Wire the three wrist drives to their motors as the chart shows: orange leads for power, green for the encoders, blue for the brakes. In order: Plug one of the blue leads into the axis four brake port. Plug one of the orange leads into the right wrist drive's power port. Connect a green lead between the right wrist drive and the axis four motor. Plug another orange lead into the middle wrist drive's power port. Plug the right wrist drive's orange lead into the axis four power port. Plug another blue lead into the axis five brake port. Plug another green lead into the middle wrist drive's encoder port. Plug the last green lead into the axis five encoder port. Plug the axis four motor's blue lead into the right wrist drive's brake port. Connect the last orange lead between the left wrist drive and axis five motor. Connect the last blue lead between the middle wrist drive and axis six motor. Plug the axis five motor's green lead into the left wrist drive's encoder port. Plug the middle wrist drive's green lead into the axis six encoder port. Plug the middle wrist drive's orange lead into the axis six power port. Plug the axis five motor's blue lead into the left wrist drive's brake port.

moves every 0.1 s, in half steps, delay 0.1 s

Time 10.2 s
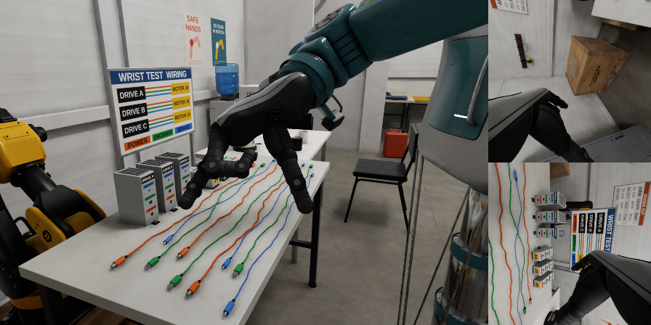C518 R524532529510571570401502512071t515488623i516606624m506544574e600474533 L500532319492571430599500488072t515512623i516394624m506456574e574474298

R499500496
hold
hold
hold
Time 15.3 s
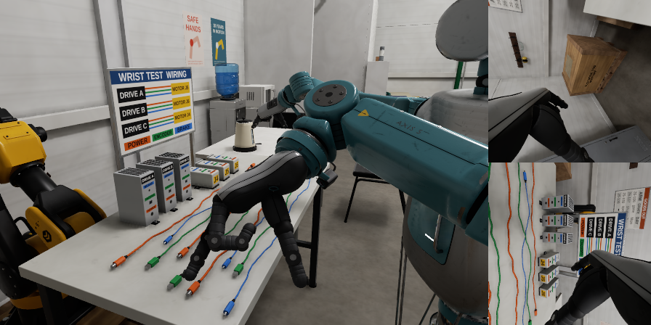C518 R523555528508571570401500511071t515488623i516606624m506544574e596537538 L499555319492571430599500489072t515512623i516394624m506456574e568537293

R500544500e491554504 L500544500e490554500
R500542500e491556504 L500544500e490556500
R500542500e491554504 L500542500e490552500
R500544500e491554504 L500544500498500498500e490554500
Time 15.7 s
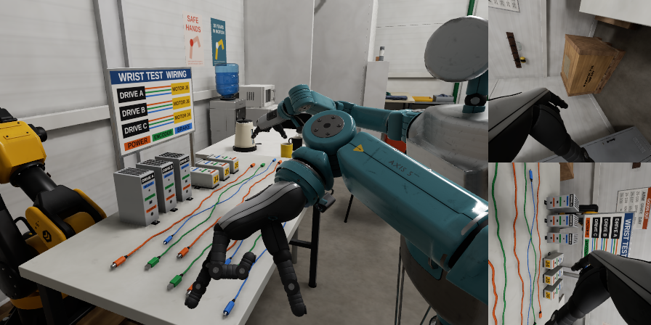C518 R523565528508571570401500511071t515488623i516606624m506544574e594548539 L500565319493571430599500489072t515512623i516394624m506456574e567548293

R500542500e491550504 L498542500e490552500
R498540500e491548504 L498540500e490550498
R500542500e491552504 L500540500e490550498
R500540500e489552504 L500540500e490550498
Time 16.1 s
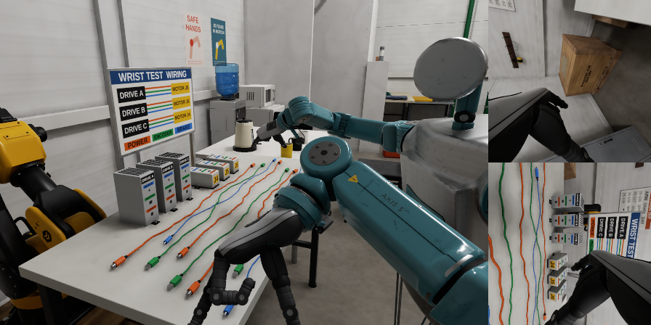C518 R523573528508571570401501511071t515488623i516606624m506544574e592559540 L499573319493571430599499489072t515512623i516394624m506456574e564559293

R500542500e489554504 L500542500e490554498
R500540500e489552504 L500542500e490554498
R500542500e491552504 L500542500e490552498
R500540500e491550504 L500538500e490552498
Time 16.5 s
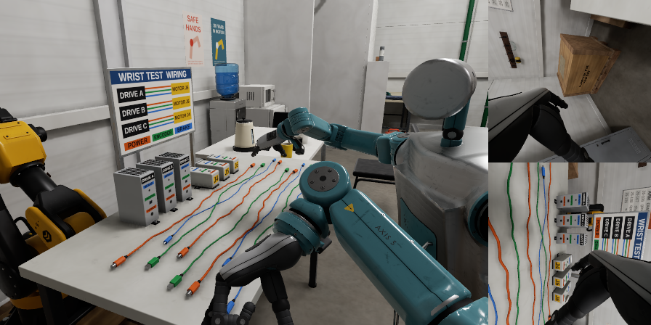C518 R523582528508571570401500511071t515488623i516606624m506544574e590570541 L499582319493571430599499489072t515512623i516394624m506456574e562569292

R502536500e489550504 L502536500e490550500
R502536500e489550504 L502536500e490550500
R500534500e489550504 L502536500e490548498
R500528500e489542504 L500530500500500502500e490540498
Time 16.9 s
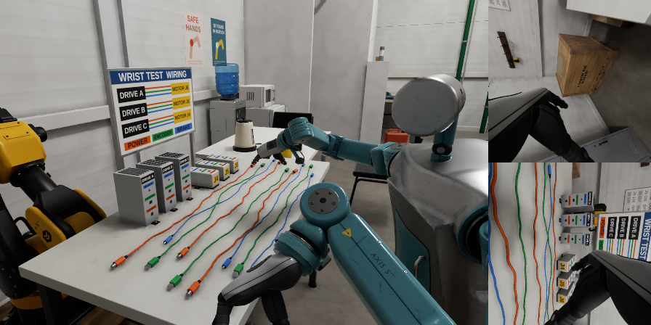C518 R523589528508571570401500511071t515488623i516606624m506544574e588580541 L500589319493571430599499489072t515512623i516394624m506456574e560580292

R502520500500500500500e489532504 L500520498e491528496
L502508498
hold
L502498500
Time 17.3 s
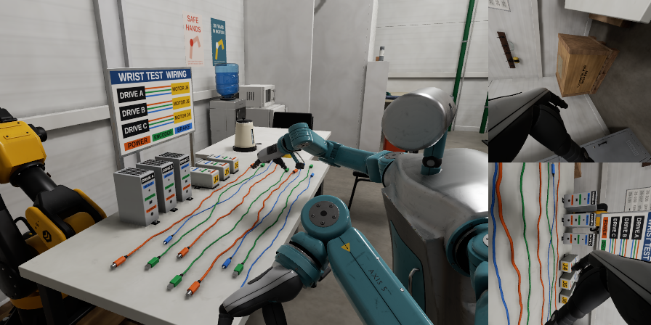C518 R523592528508571570401500511071t515488623i516606624m506544574e587584542 L500592319492570429599500489072t515512623i516394624m506456574e559583291

hold
R498504500500500500500
hold
B500499499
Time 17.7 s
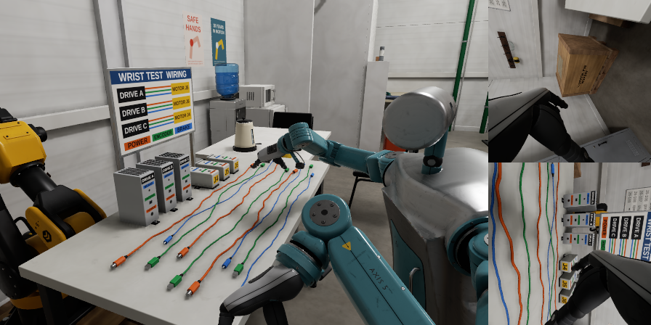C518 R523592528508571570401500511071t515488623i516606624m506544574e587584542 L500592319492570429599500489072t515512623i516394624m506456574e559583291

B501492494
B502480486
L499500506500500500500 B502467476
L501498506 B502455468
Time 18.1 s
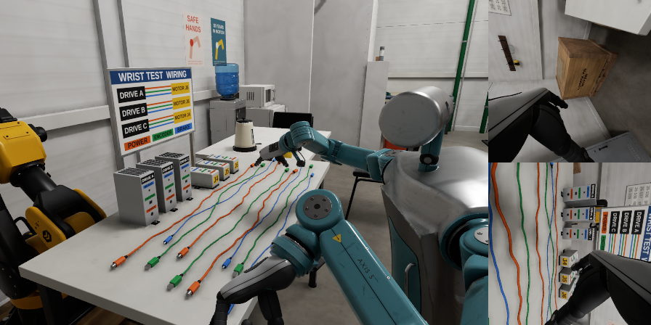C518 R528592540511571570401500515071t515488623i516606624m506544574e593584552 L497592332489571430599500485072t515512623i516394624m506456574e555583303

B503446462
B503441458
B503439456
B502440456
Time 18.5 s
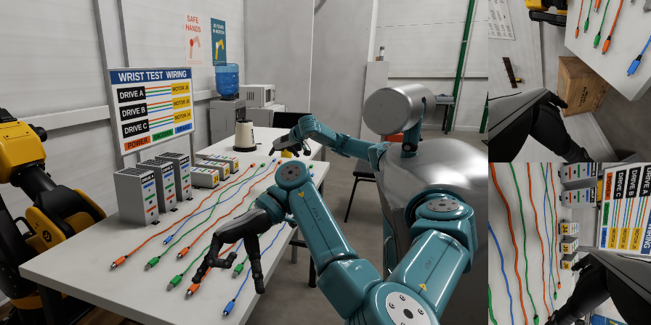C518 R548592579519571568404500527071t515488623i516606624m506544574e613584582 L491592377481571432596500473072t515512623i516394624m506456574e544583339

B502444459
B502451464
B502461471
B502472480
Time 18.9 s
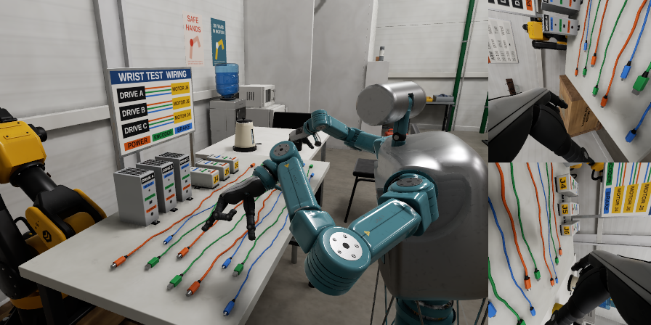C518 R569592611527571565407500538071t515488623i516606624m506544574e635584606 L490592416473570434593500462072t515512623i516394624m506456574e539583373

B501485490
hold
hold
hold
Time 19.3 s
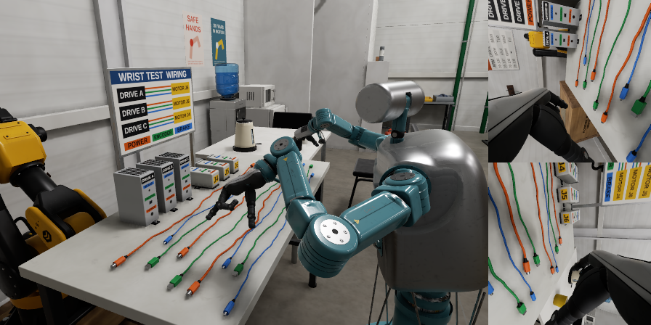C518 R573592615528571565408500540071t515488623i516606624m506544574e638584609 L490592421472571435592500461072t515512623i516394624m506456574e539583378

hold
hold
hold
hold
R499502504
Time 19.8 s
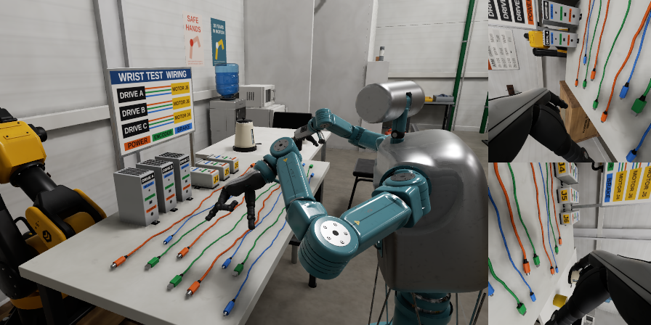C518 R573592615528571565408500540071t515488623i516606624m506544574e638584609 L490592422472571435592500460072t515512623i516394624m506456574e539583378

R495502515502498498500e510492502
R491506531e518480502
R491510549502498498500e530476503
R493516566502498498500e540474503
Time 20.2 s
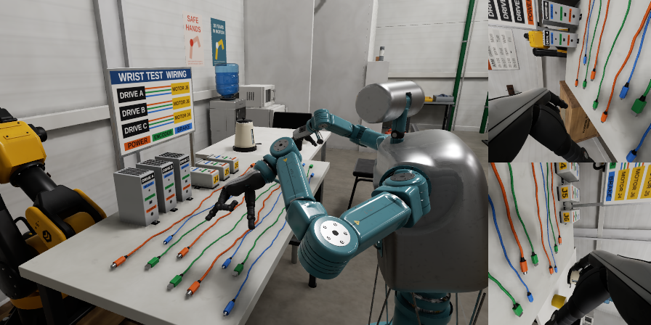C518 R572593621528569566408501539071t515488623i516606624m506544574e642581610 L490592422472571435592500460072t515512623i516394624m506456574e539583378

R501524580502498498500e549472501
R511528589e551480499
R523532591500502502500e556484498
R529536589497502503500e554488496
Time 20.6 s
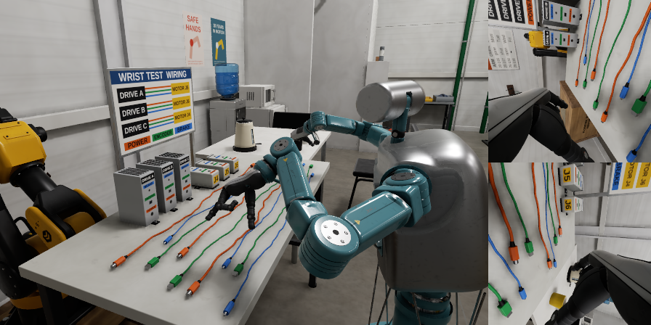C518 R573599638529569567408501539071t515488623i516606624m506544574e652577610 L490592422472571435592500460072t515512623i516394624m506456574e539583378

R532532577497502503500e548492494
R530528558497502503500e536496496
R520520539
R508510518500500502500
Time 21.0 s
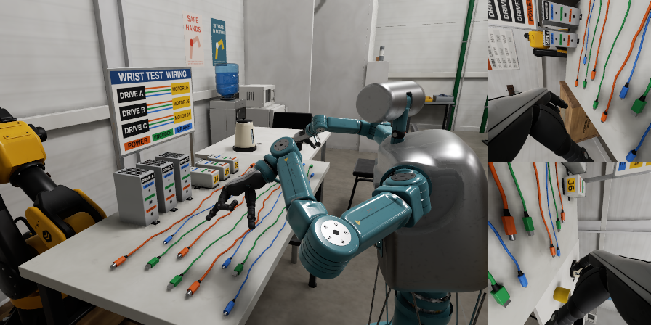C518 R579605651529571565409500540071t515488623i516606624m506544574e659576609 L490592422472571435592500460072t515512623i516394624m506456574e539583378

hold
R500500500
R500500500
hold
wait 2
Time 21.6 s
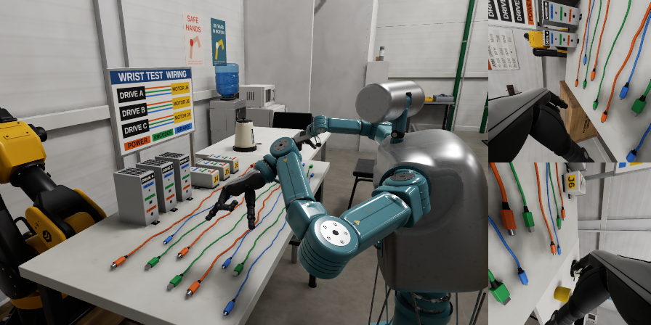C518 R579605652529571565409500540071t515488623i516606624m506544574e660576609 L490592422472571435592500460072t515512623i516394624m506456574e539583378

hold
R498500498
hold
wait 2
R500506500t500503501i500497501 L484508509t500497501i500503501
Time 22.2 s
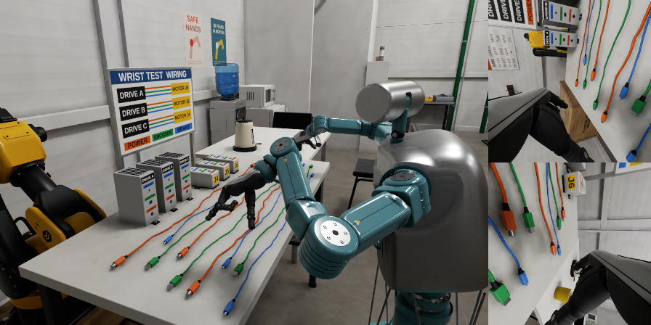C518 R579605652529571565409500540071t515488623i516606624m506544574e660576609 L490592422472571435592500460072t515512623i516394624m506456574e539583378

R500514500t500508501i500492501 L465520521t500492501i500508501
R500524502t500511501i500489501 L443532534t500489501i500511501
R502528502t500511500i500488499 L427540543t500489500i500512499
R502530500t500510497i499487491 L420544548t500490498i500513491
